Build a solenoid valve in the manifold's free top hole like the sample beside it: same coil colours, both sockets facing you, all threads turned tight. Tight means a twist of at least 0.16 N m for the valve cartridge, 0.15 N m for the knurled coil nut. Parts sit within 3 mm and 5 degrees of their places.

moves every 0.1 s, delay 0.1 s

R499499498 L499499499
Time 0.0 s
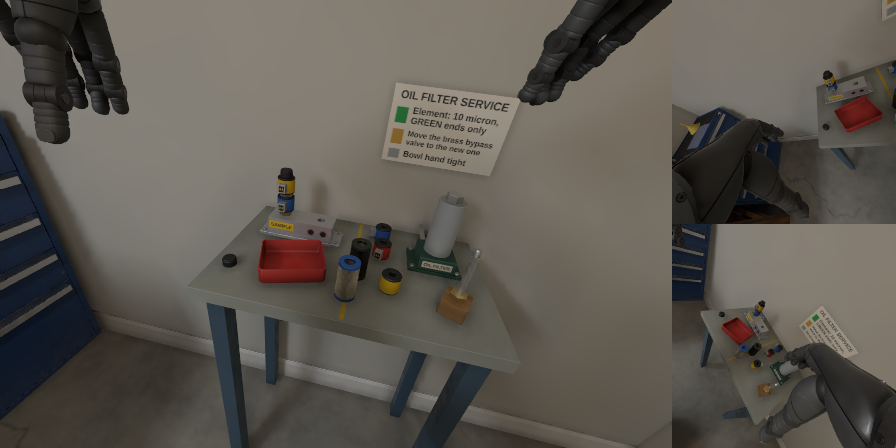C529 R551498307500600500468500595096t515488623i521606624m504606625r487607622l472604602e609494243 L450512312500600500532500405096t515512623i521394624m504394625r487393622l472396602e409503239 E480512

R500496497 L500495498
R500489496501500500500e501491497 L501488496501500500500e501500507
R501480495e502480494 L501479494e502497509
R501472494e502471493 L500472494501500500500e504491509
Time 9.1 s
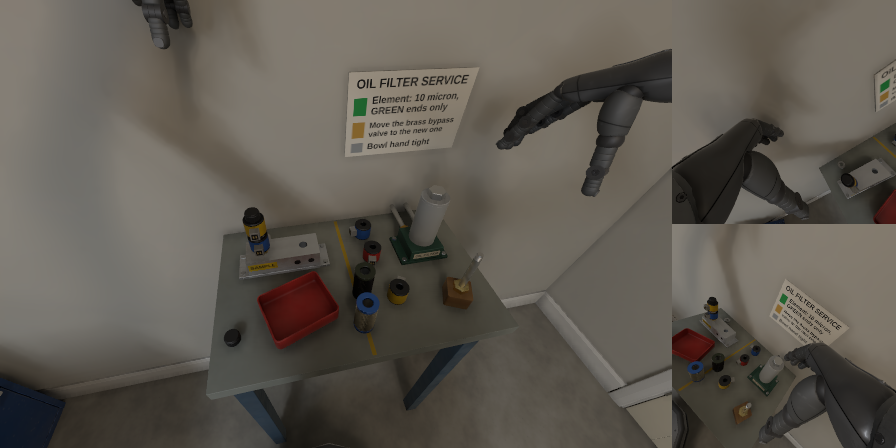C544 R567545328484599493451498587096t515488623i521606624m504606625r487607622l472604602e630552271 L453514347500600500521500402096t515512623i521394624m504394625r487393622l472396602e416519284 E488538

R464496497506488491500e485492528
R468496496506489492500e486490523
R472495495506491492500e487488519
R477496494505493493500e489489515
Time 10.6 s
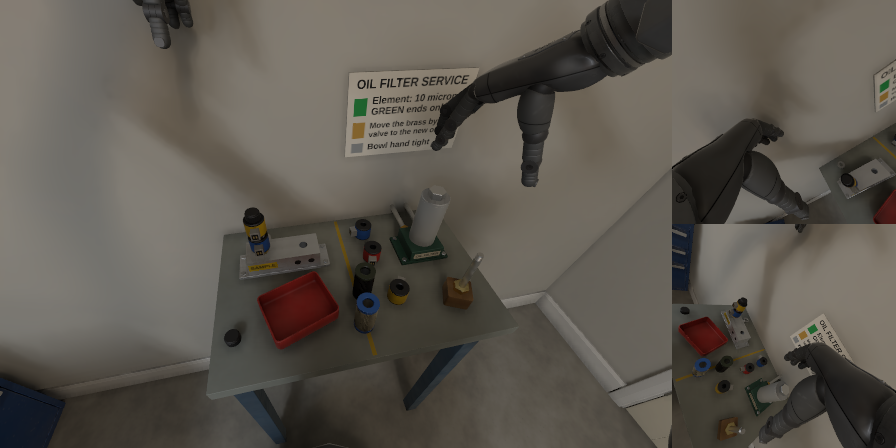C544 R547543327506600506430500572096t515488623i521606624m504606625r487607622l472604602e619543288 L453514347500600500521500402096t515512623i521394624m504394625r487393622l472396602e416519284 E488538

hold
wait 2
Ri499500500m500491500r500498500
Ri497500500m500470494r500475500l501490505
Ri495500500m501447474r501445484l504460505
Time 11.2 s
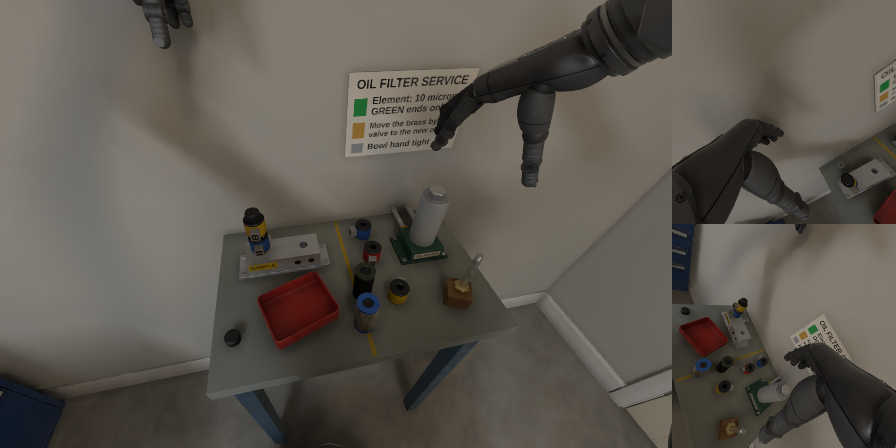C544 R547543326506600506430500572096t515488623i521606624m504605625r487606622l472604602e619543289 L453514347500600500521500402096t515512623i521394624m504394625r487393622l472396602e416519284 E488538

Ri495500500m502449453r502440459l507438484
Rm502469457r502461446l506447457
Rr502486464l503474456
Rl500497472
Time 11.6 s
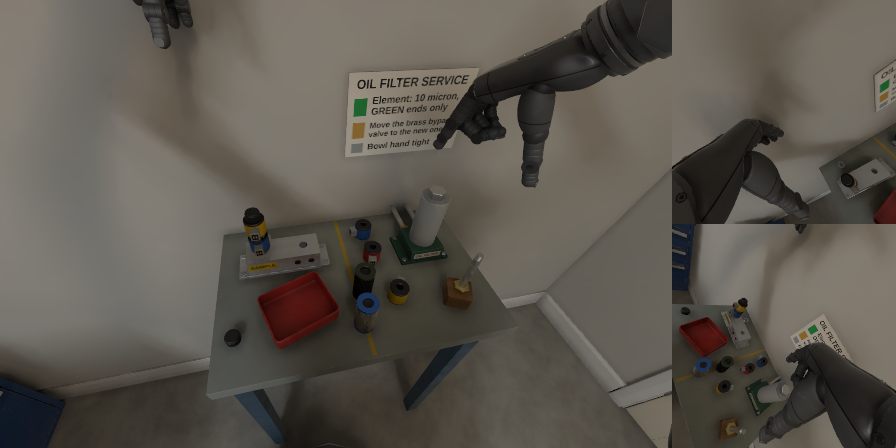C544 R547543326506600506430500572072t515488623i516605624m506545583r489541584l478542589e619543289 L453514347500600500521500402096t515512623i521394624m504394625r487393622l472396602e416519284 E488538

Rm500500497r500500498l500500492
Rr500501496l501501496
Rm500500499
Rr500500498
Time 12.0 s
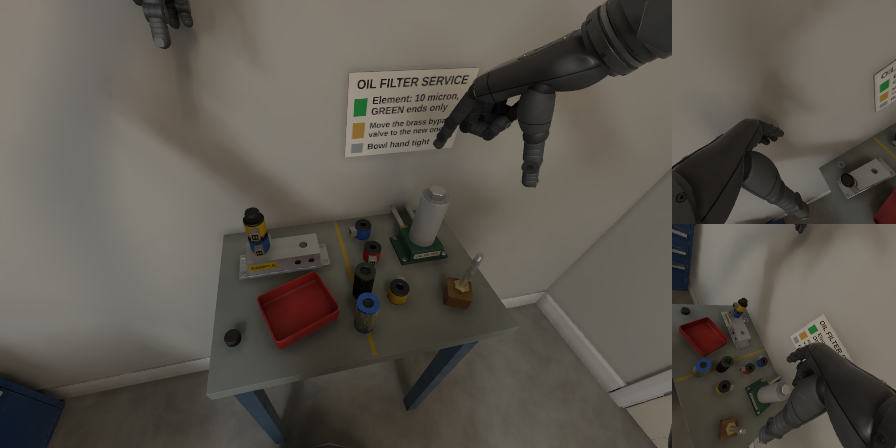C544 R547543326506600506430500572072t515488623i515605624m506544574r490540569l479538562e619543289 L453514347500600500521500402096t515512623i521394624m504394625r487393622l472396602e416519284 E488538

Rr500500499l500500499
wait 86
Re502496497
R499498498e504491492 Le500501500
Re506488488
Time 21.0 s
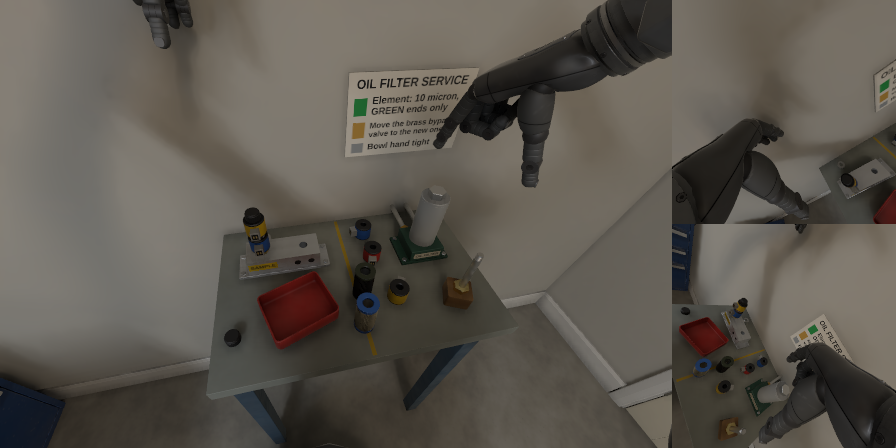C544 R547543326506600506430500572072t515488623i515605624m506544574r490540566l479539559e619543288 L453514347500600500521500402096t515512623i521394624m504394625r487393622l472396602e416519284 E488538

Re506486487
Re506487487
Re505489489
Re504490490
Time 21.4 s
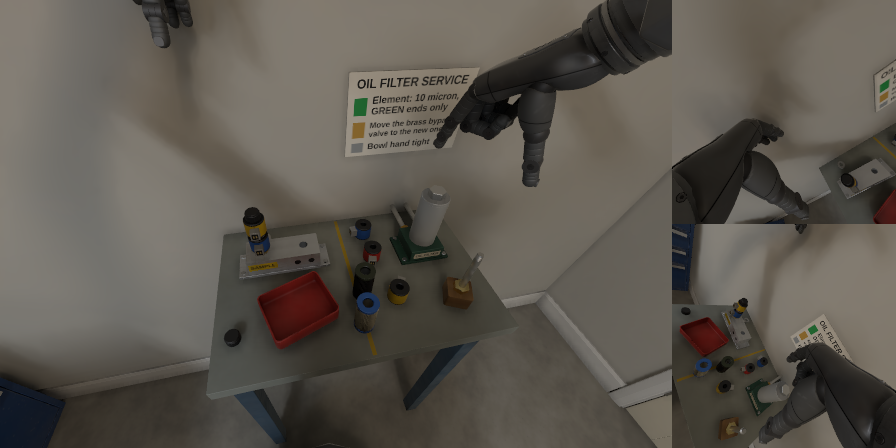C544 R547543326506600506430500572072t515488623i515605624m506544574r490540566l479539559e621538284 L453514347500600500521500402096t515512623i521394624m504394625r487393622l472396602e416519284 E488538

R499499499e503487489
Re504488488
Re503487488
hold
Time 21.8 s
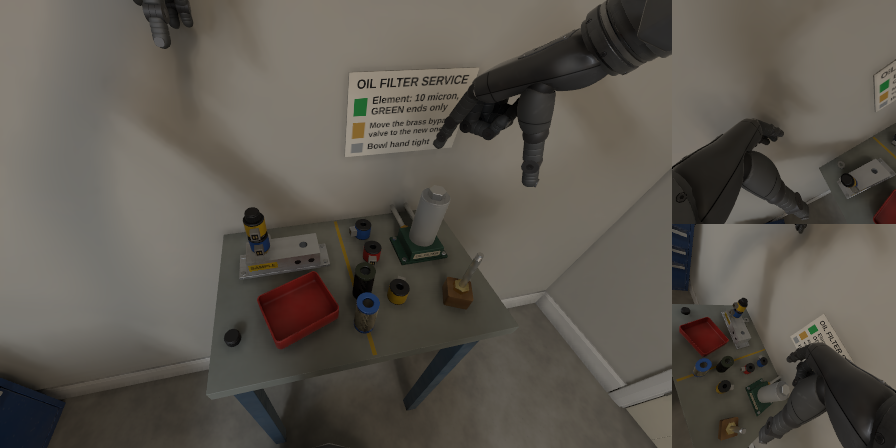C544 R547543326506600506430500572072t515488623i515605624m506544574r490540566l479539559e623533279 L453514347500600500521500402096t515512623i521394624m504394625r487393622l472396602e416519284 E488538

hold
hold
hold
hold
hold
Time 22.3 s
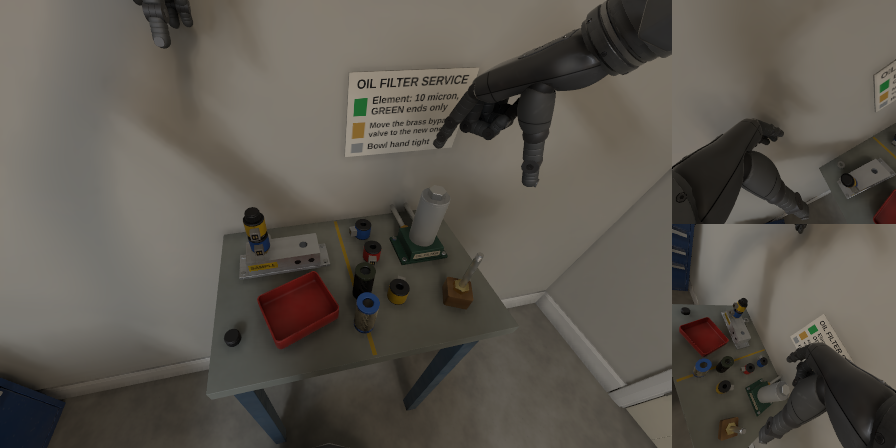C544 R547543326506600506430500572072t515488623i515605624m506544574r490540566l479539559e623531278 L453514347500600500521500402096t515512623i521394624m504394625r487393622l472396602e416519284 E488538

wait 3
R498500500t500502501i500494502
R495501501501499500500t500505502i500490502e499496499
R489505504501496500500
R482509508502492499500t500505501i500495500
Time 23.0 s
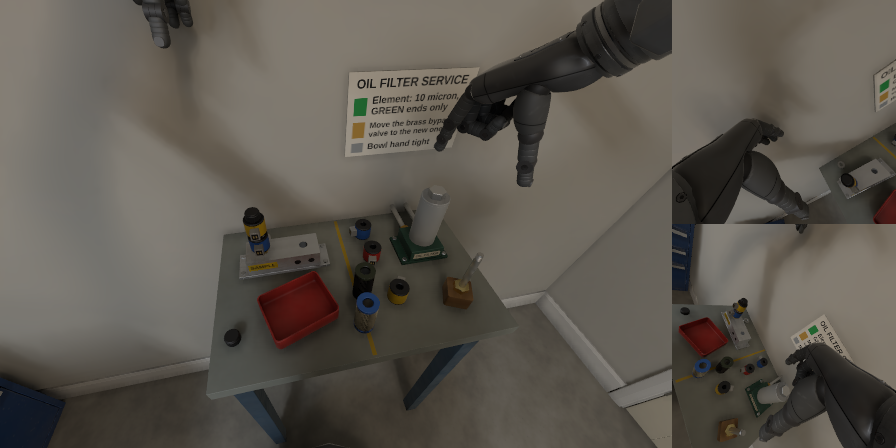C544 R546544327506600507430500571065t515491624i515598626m506544574r490540566l479539559e623531277 L453514347500600500521500402096t515512623i521394624m504394625r487393622l472396602e416519284 E488538

R474515513503489499500t500505500i500497499
R468519516504487499500t500505500i500496500
R465521518504486499500t500504500i500495500
R464521519504485499500t500504500i500494500
